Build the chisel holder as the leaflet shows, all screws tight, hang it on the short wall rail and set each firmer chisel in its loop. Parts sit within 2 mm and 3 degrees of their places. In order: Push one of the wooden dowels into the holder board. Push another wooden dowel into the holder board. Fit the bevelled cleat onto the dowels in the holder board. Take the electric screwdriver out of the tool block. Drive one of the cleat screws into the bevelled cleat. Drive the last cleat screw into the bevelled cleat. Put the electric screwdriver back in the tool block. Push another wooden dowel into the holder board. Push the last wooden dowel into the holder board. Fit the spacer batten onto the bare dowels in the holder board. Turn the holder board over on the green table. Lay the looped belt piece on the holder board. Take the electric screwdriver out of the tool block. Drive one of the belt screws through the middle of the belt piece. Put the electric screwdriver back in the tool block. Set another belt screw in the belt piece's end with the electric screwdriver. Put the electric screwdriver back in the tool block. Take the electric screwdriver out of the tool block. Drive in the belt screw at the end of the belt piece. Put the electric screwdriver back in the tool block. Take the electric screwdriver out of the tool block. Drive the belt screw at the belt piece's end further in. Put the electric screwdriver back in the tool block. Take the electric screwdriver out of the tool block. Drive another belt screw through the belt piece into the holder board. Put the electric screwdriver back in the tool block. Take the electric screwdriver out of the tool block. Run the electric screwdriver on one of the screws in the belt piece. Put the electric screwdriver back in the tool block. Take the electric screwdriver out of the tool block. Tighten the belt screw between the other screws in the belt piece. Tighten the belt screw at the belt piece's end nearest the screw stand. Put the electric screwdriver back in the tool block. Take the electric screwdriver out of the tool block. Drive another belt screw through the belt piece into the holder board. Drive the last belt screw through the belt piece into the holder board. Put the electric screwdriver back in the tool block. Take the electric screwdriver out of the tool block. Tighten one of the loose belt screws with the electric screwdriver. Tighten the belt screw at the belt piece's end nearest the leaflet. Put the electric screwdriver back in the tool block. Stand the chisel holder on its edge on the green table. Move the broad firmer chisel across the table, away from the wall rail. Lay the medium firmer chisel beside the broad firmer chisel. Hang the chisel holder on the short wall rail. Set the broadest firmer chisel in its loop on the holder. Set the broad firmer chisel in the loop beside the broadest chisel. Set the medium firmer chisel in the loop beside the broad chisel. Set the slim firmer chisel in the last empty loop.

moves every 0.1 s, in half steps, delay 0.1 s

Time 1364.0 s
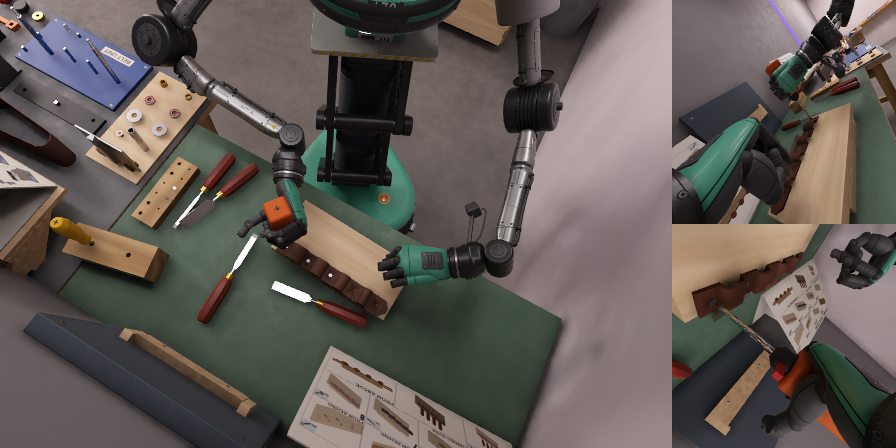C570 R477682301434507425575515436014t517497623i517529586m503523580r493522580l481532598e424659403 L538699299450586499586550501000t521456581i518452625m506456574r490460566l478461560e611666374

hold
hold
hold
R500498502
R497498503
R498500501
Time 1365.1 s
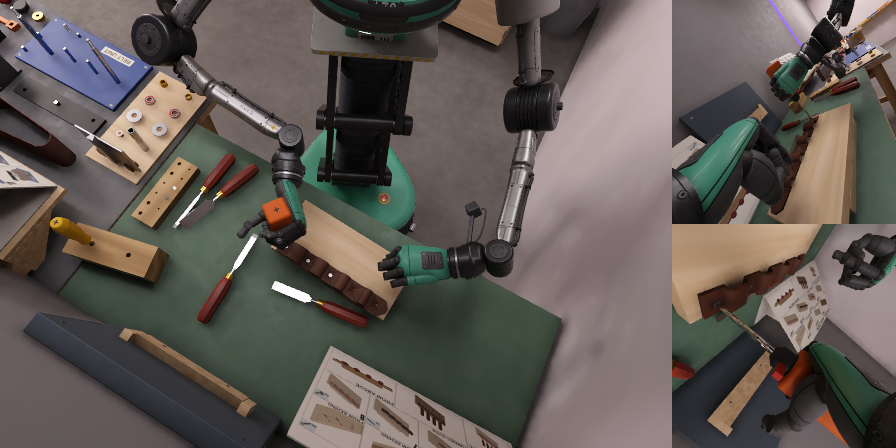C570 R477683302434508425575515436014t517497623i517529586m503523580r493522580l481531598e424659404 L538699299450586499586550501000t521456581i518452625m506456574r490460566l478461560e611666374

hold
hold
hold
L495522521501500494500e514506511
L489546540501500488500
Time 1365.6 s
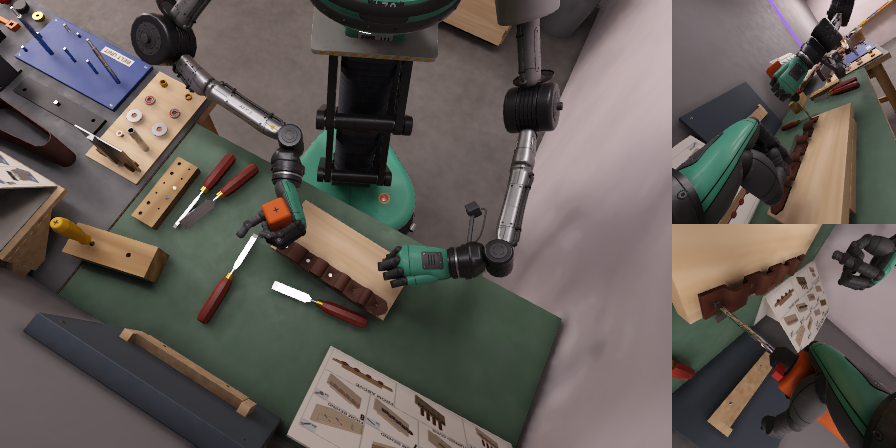C570 R476683302435508425575515436015t517496623i517529586m503523580r493522580l481531598e424659404 L538699299450587499587550501000t521456581i518452625m506456574r490460566l478461560e611666374

L488560553501500486500
L489554547499500487500
L493542529500500492500
L497526512
R502506500 L499520504
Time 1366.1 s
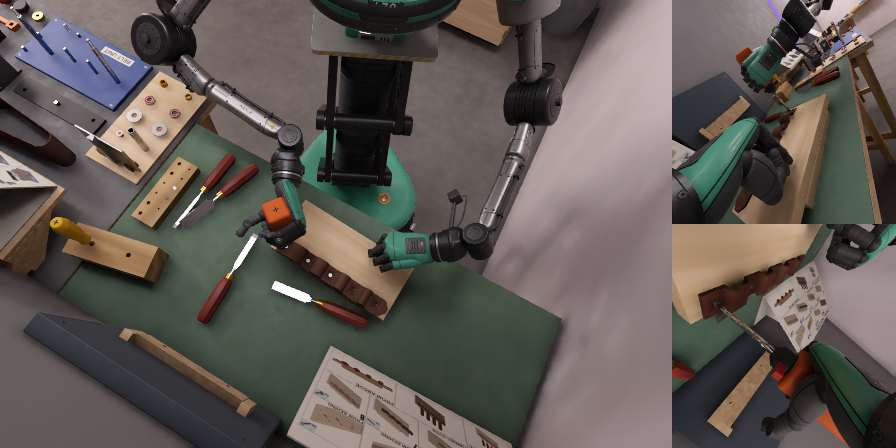C570 R476683302435508425575515436017t516494622i517529586m503523580r493522580l481531598e424659404 L536712309459591499591541501000t521456581i518452625m506456574r490460566l478461560e615670380

R502508500 L501520504502500499500
hold
hold
Rl504494494 L500508502
Rr501497487l504493494
Ri498496490m499497487l505493493
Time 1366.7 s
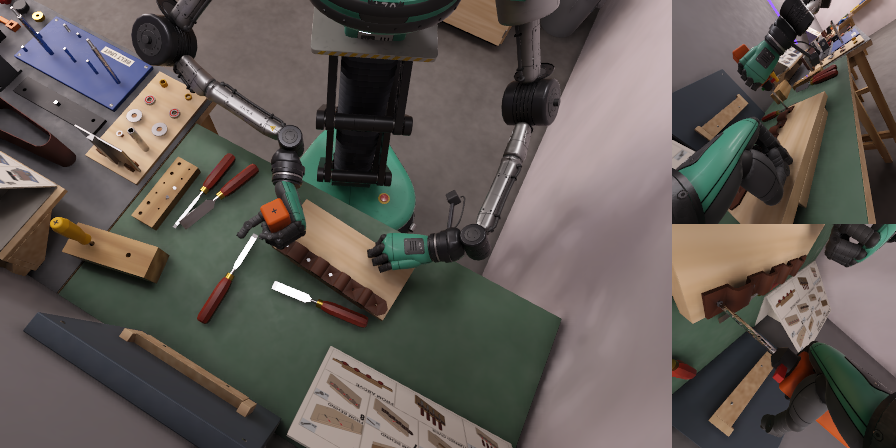C570 R476684302434508425575516436014t517497623i517528587m503523580r493521580l479533599e424660404 L536714310459591500591541502000t521456581i518452624m506456574r490460566l478461560e614671381

R502506500r501497487
R502510500l505493493
Rm499498487r501497486
Ri498496490l504492492
R502504499m499497486
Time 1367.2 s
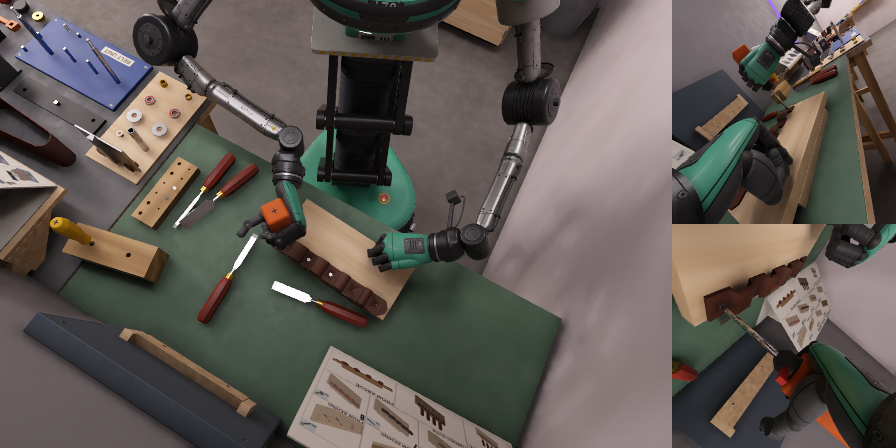C570 R476685302434508425575516436016t518494622i516529587m503523580r493521580l479532598e425660404 L536714310459591500591541502000t521456581i518452625m506456574r490460566l478461560e614671381

Ri498496490l505492492
R504502499500500500500r501497486
Ri498496490l505493492
R502502500498500500500l505492491
R502504500i498496490m499498486r501497486
R502508499
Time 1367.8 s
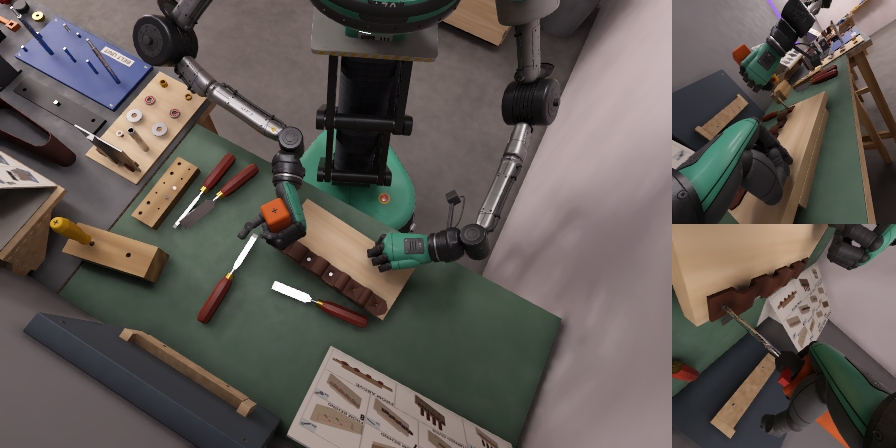C570 R476685302434508425575516436015t518496623i516529586m503522580r492520580l479530597e425660404 L536714310459591500591541502000t521456581i518452625m506456574r490460566l478461560e614671381

Rl505492491 L500502500
R500498498i498496489 L500492500
R501488496l505493491 L503474486499500504500
R502480499t499505501m499499490l503496494 L508450465500500510500
R502478499i499498493l503495493 L513436452499500514500
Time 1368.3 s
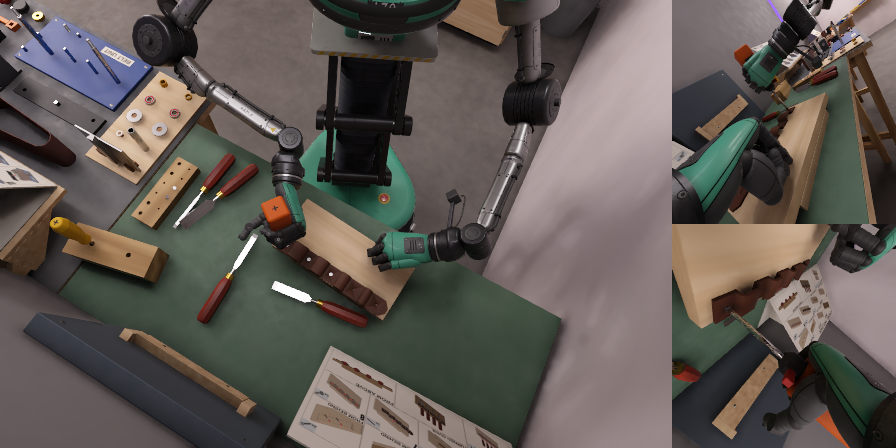C570 R476686302435508425575517436009t516500623i515527581m503521575r493518575l481525591e424660404 L536712309459591500591541502000t521456581i518452625m506456574r490460566l478461560e614670380

Rl504495492 L514430448499500514500
R500494500l504494492 L509448461499500512500
Rt498503500l504494491 L504474482499500506500
Rm499500489 L500496498
hold
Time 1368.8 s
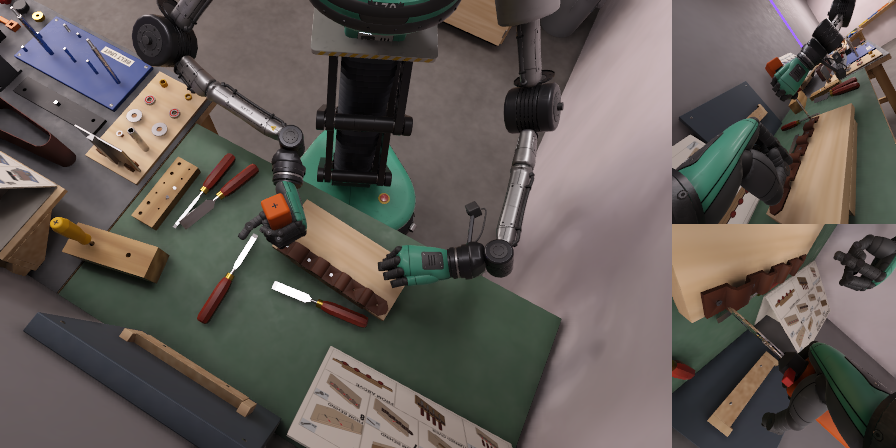C570 R477683302434507425575516436010t517499623i515528582m503521577r493518577l481525590e424660404 L538699299450586499586550501000t521456581i518452625m506456574r490460566l478461560e612666374

R501498502502500499500
hold
hold
R496494499
R478470497
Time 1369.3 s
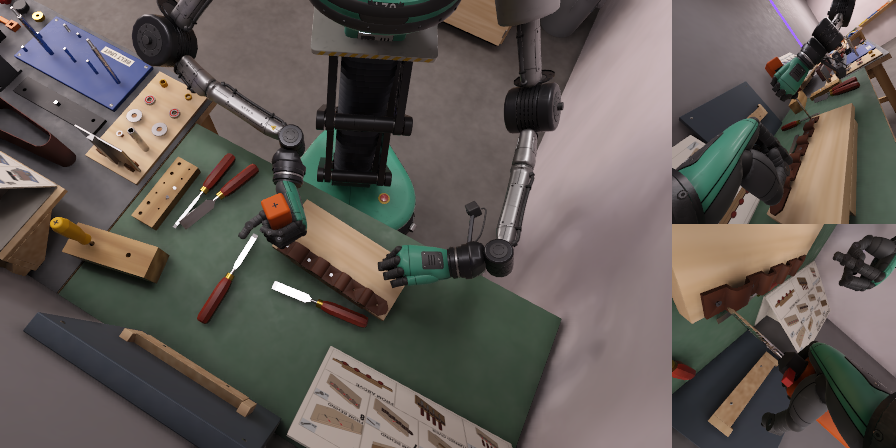C570 R477683302434508425575516436011t517499623i516528583m503521578r492519578l481525591e424660404 L538699299450586499586550501000t521456581i518452625m506456574r490460566l478461560e612666374

R456446496
R424452493502500500500
R397476491
R383490489502500500500e450426538
R381492489502500500500e457426537
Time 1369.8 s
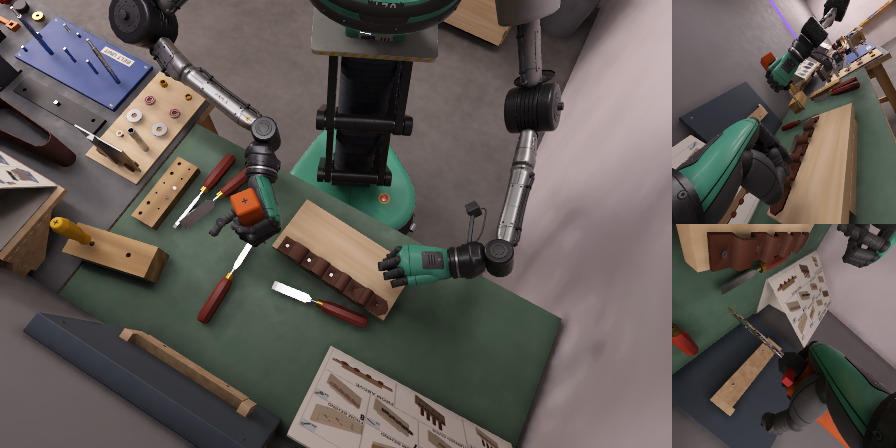C570 R462675300434508425575517436011t518499623i516528583m503521578r492520578l481525591e415649408 L538699299450586499586550501000t521456581i518452625m506456574r490460566l478461560e612666374

R383490489e468432534
R385492490504500501500e474438533
R387492490e481446528
R385492490504502501500e484450523
R383492489
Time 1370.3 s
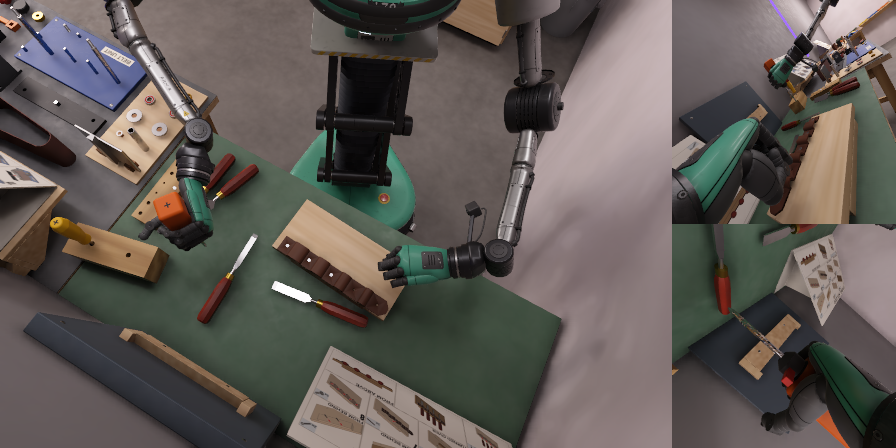C570 R432673297434508425575518436011t518499623i516529584m503521578r492520579l481525591e407632418 L538699299450586499586550501000t521456581i518452625m506456574r490460566l478461560e612666374

R384490488502500500500
R384492488501500502500
R387496490
R409508493502500500500
R437522498
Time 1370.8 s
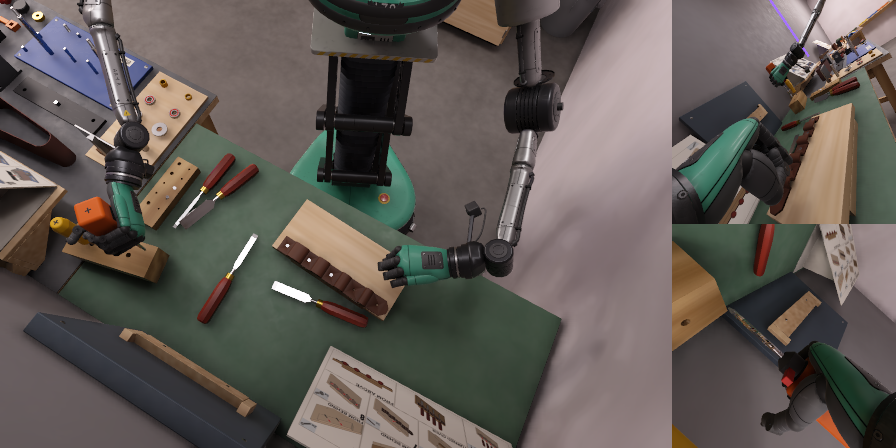C570 R401672294434508426574520436011t518499623i516529584m503521578r492520579l480525591e405625421 L538699299450586499586550501000t521456581i518452625m506456574r490460566l478461560e612666374

R467520499
hold
hold
hold
hold
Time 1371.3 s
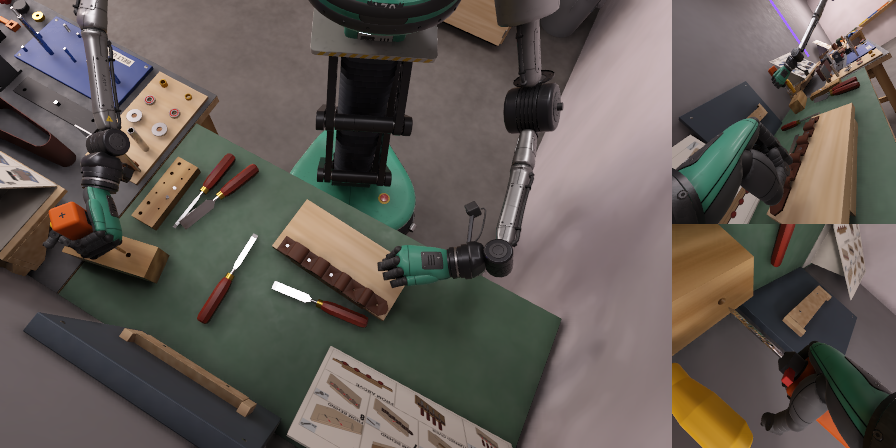C570 R393675294434508425574521436011t518499623i516529584m503521578r492520579l480525591e406627421 L538699299450586499586550501000t521456581i518452625m506456574r490460566l478461560e612666374

hold
R500506502
R500514502
R500518502
R500516502
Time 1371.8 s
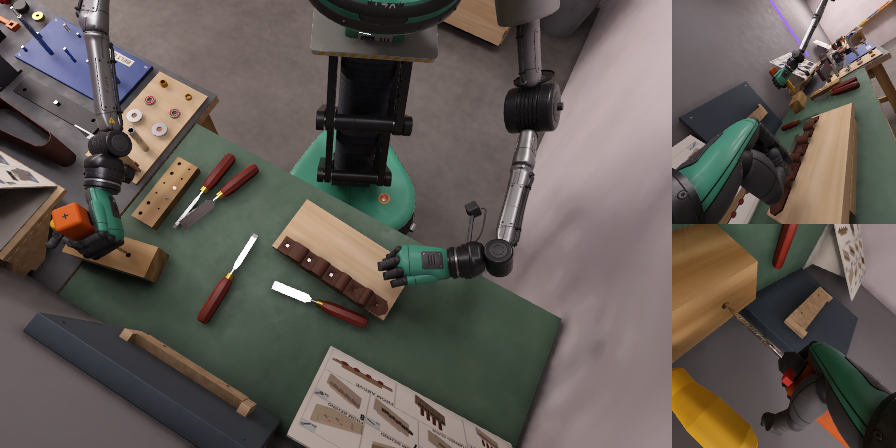C570 R393677294434508425574521436011t518499623i516529584m503521578r492520579l480525591e406628420 L538699299450586499586550501000t521456581i518452625m506456574r490460566l478461560e612666374

R500518502
R502516500
R502510500
hold
hold
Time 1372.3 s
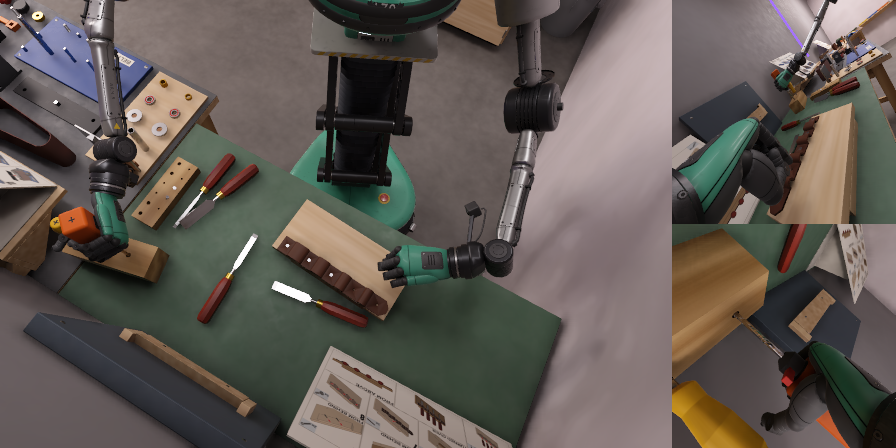C570 R393681294434508425574520436011t518499623i516529584m503521578r492520579l480525591e407631420 L538699299450586499586550501000t521456581i518452625m506456574r490460566l478461560e612666374

hold
hold
hold
R499498504
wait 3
R501518502
R501538502
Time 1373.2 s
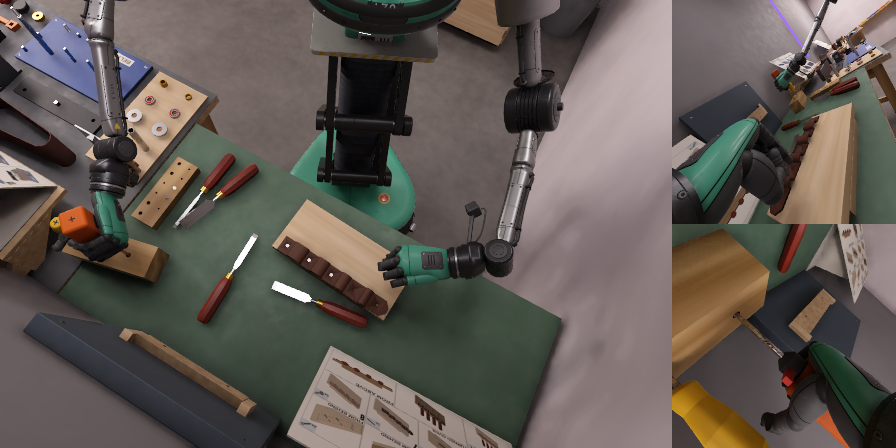C570 R392681294434508426574520436011t518499623i516529584m503521578r492520579l480525591e406631420 L538699299450586499586550501000t521456581i518452625m506456574r490460566l478461560e612666374

R501550504
R499548504
R501540502
R501526502
R500512502
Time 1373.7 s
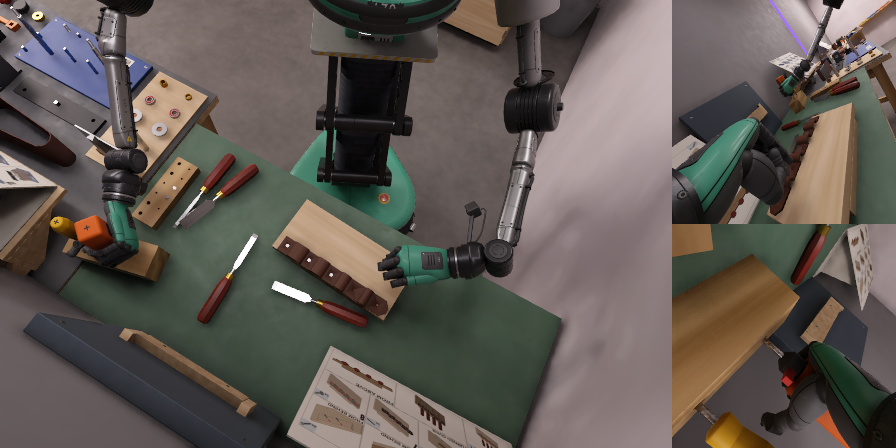C570 R393693294434508426574520436011t518499623i516529584m503521578r492520579l480525591e409639418 L538699299450586499586550501000t521456581i518452625m506456574r490460566l478461560e612666374

R499504504
hold
hold
Ri500500505m501501508r500502509l502506506
Ri501501507m501505514r499506513l501511510
Ri503507512m501506514r498507513l501512509
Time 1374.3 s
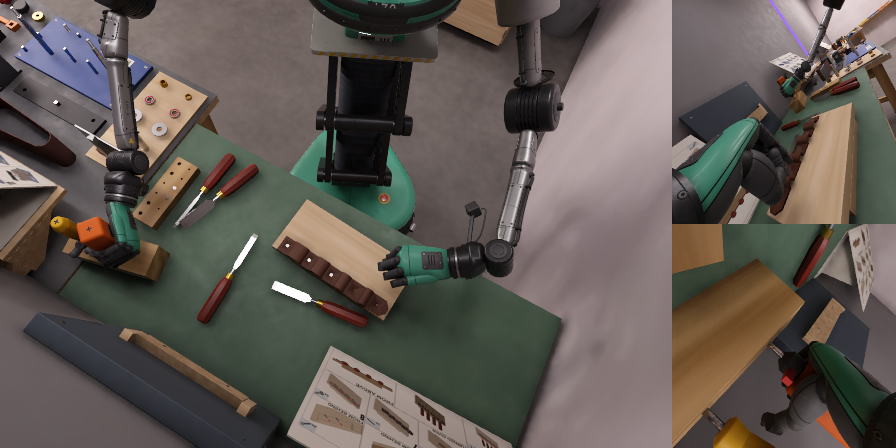C570 R393694294434508426574520436011t518499623i516529586m503521580r492520581l480527593e409640417 L538699299450586499586550501000t521456581i518452625m506456574r490460566l478461560e612666374

Ri504508512m501508514r498508513l501513508
Ri503509511m501509513r499510512l501514507
R500498500502500500500i501511510m501510512r499511512l500514506
Ri500512510m500511512r499512511l499515505
Ri501513509m500512512r499513510l499515504
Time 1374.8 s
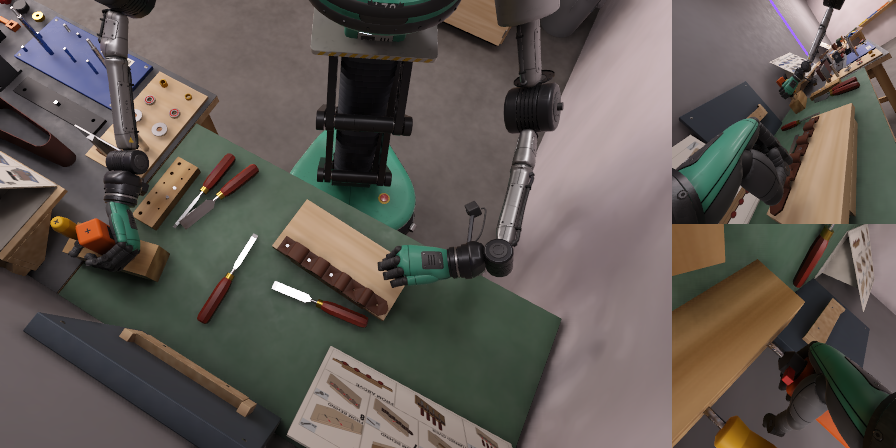C570 R392694294434508426574521436024t515499623i521542605m505534604r490534603l478548607e409640418 L538699299450586499586550501000t521456581i518452625m506456574r490460566l478461560e612666374

Ri502511507m501513510r499514509l498513503
Ri501498502m500512508r499512507
Ri500492500m500508507r499508506l500503500
R500498500i499492500m500505505r500505504
Ri499494500m500504504r500504504
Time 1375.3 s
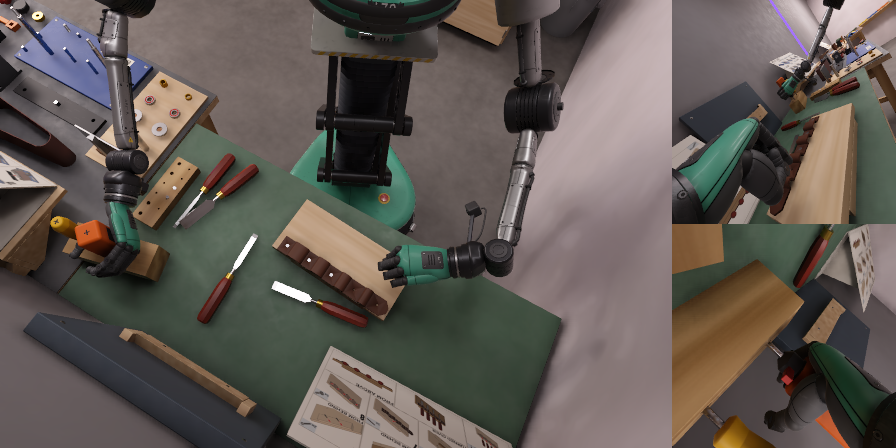C570 R393694294434509426574521436034t515503624i522550615m505553620r488554618l475565611e409640418 L538699299450586499586550501000t521456581i518452625m506456574r490460566l478461560e612666374

Ri499497501m500504504r500504504
R502494500i499502503m500504504r499504503
R504490501i499509505m500504503r500504502
R504480501i500515506r500502501
R502472500i502516506
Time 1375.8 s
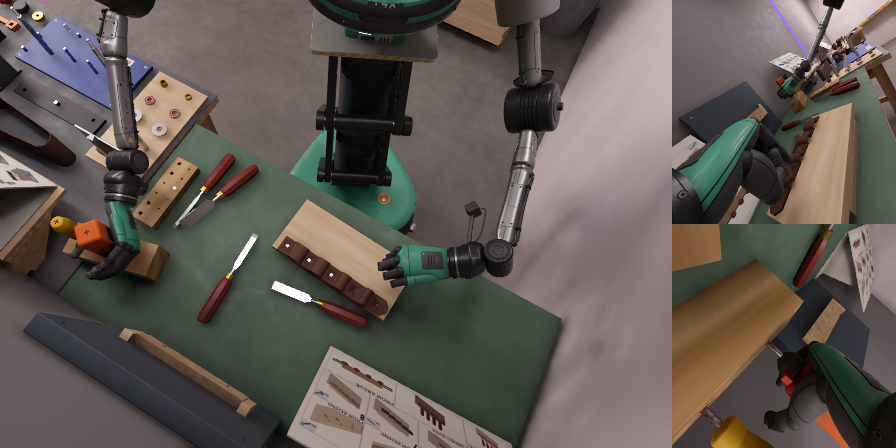C570 R393694294434508426574521436037t515502624i520550619m505559627r488560623l475565611e409639418 L538699299450586499586550501000t521456581i518452625m506456574r490460566l478461560e612666374

R498470500
R498474500i502498501
Ri502492500
Ri502491500
Ri500492500
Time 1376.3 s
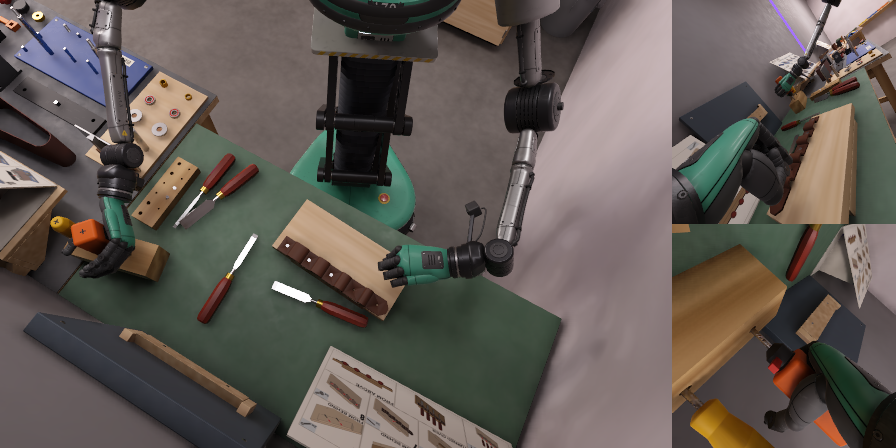C570 R393688294434508426574521436044t515502624i523561625m505560628r488561624l475565611e408636419 L538699299450586499586550501000t521456581i518452625m506456574r490460566l478461560e612666374

Ri499497500
Ri498503501
hold
hold
Ri498484494m499487493r500487494l499489498
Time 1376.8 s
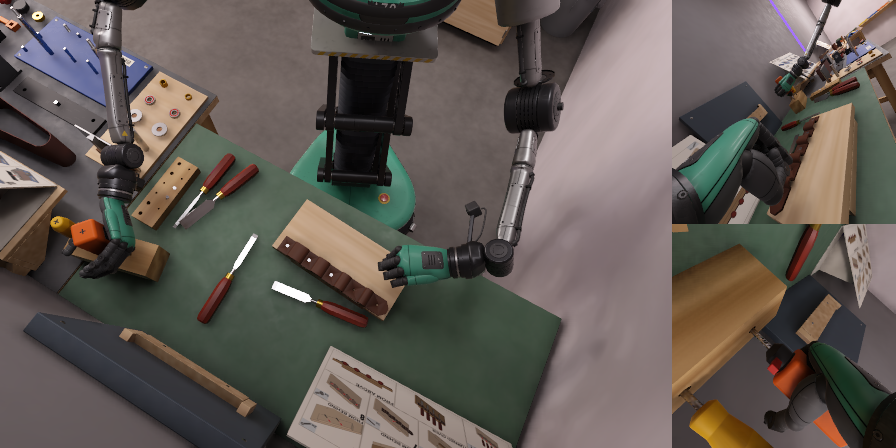C570 R393688294433508426574521436043t515502624i523561626m505560628r488561624l475565611e408636419 L538699299450586499586550501000t521456581i518452625m506456574r490460566l478461560e612666374

Rm500484492r501484493l501485497
Rt500501500i498488495m500484491r501484492l503485496
Rt499504500i499498499m500486489r502485491l505487494
Rt498504500m501486488r502486490l505487493
Rt498502500m500488488r502487489l505488492
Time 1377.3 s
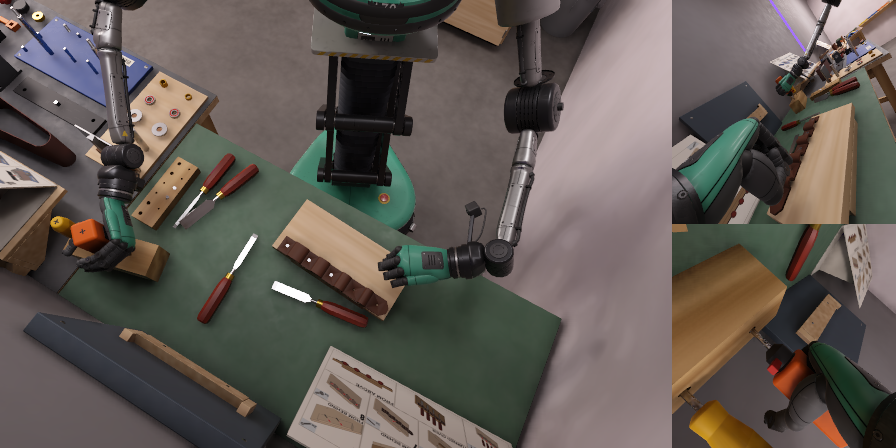C570 R393688294433508426574521436027t515503624i521550622m505540616r489541614l478546606e408636419 L538699299450586499586550501000t521456581i518452625m506456574r490460566l478461560e612666374

Rt498499500m500491489r502488488l505490492
Rm500495491r501491489l504493493
Rm500497493r501495491l503496494
hold
Rm500499494r500498494l504496493
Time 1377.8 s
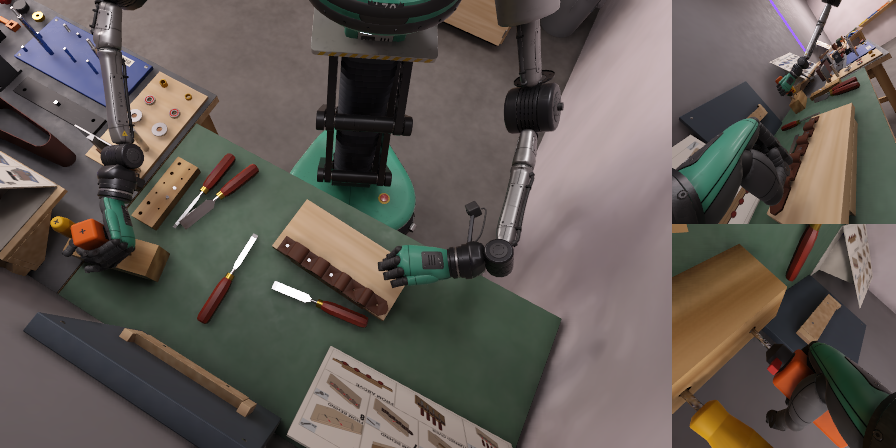C570 R393688294433509426574521436020t513504624i521551622m505526599r492524597l481532596e408636419 L538699299450586499586550501000t521456581i518452625m506456574r490460566l478461560e612666374

Rm500500494r500499494l504494491
Rm500500495r500499494
R498506500t499501500m500501495r500498493
R500512500m500501495r500498492l505496495
R500512500m500501495r500498491
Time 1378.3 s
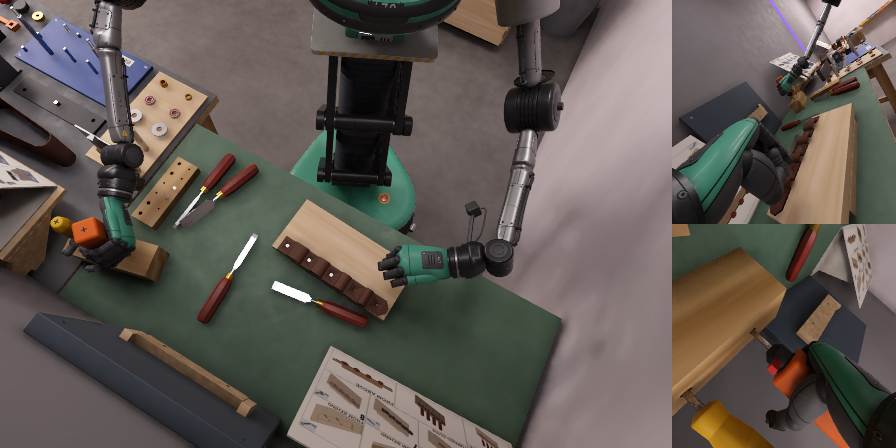C570 R393689294434509426574521436019t513504624i521551622m505526590r492523590l481531592e408636419 L538699299450586499586550501000t521456581i518452625m506456574r490460566l478461560e612666374

hold
Rm500501494r500500494
Rm500500493r500499493
Rr500498493
hold
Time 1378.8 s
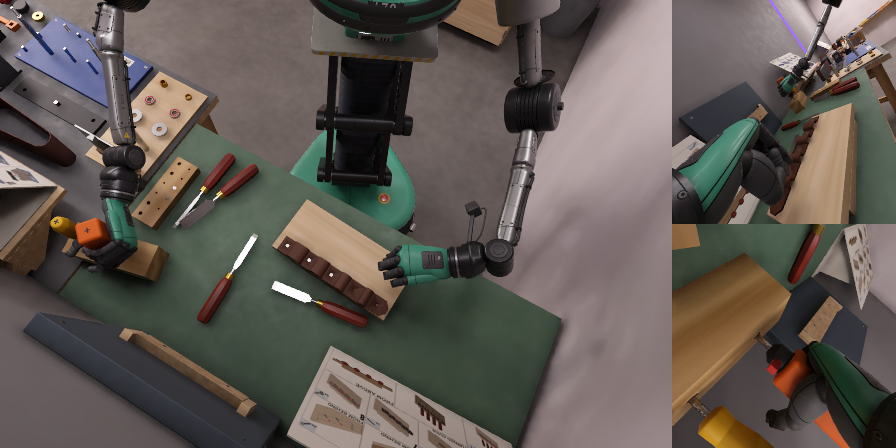C570 R393690294434510426574521436020t513504624i521551622m505528586r492524585l481530592e408637418 L538699299450586499586550501000t521456581i518452625m506456574r490460566l478461560e612666374

hold
R498504500
R498508500
R498510500
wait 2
R500514500
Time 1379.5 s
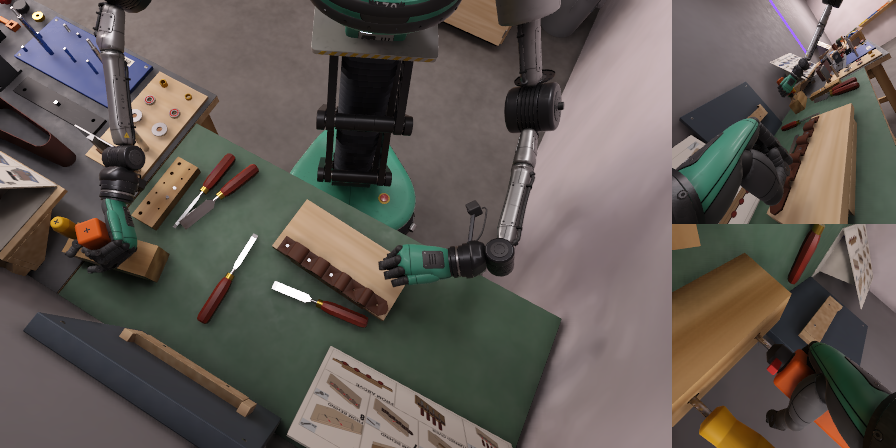C570 R393690294434510426574521436020t513505624i521551622m505528586r492524585l481530592e408637418 L539699299450586499586550501000t521456581i518452625m506456574r490460566l478461560e612666374

R500520500
hold
hold
hold
R500522500
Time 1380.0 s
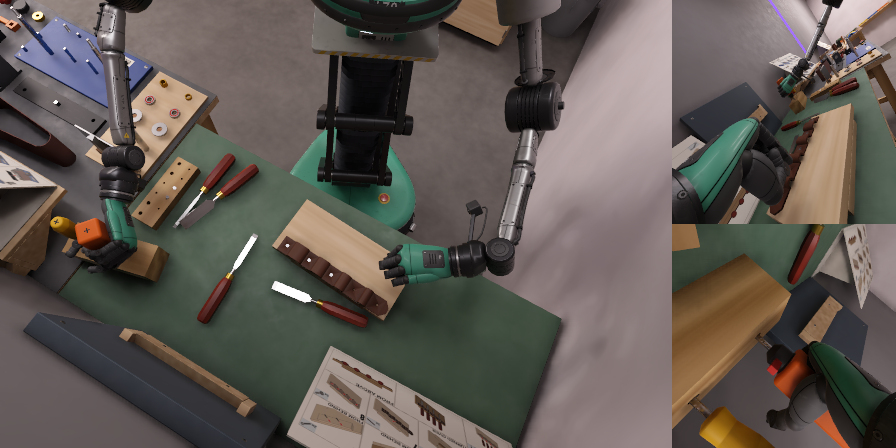C570 R393691294434510426574521436020t512505624i521551622m505528586r491524585l481530592e408638418 L539699299450586499586550501000t521456581i518452625m506456574r490460566l478461560e612666374

R500522500
hold
hold
hold
R500516500
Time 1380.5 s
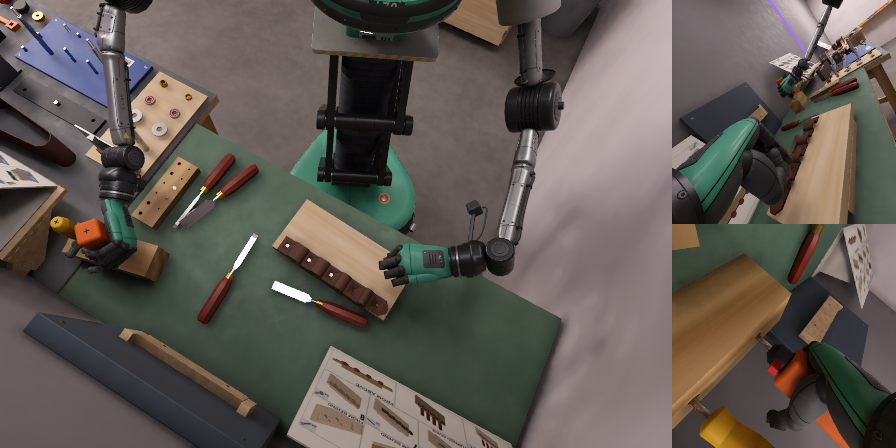C570 R393691294434511426574521436020t512505624i521551622m505528586r491524585l481530592e409638418 L539699299450586499586550501000t521456581i518452625m506456574r490460566l478461560e612666374

R500510502
R500504500
R500500500
R500498500
hold
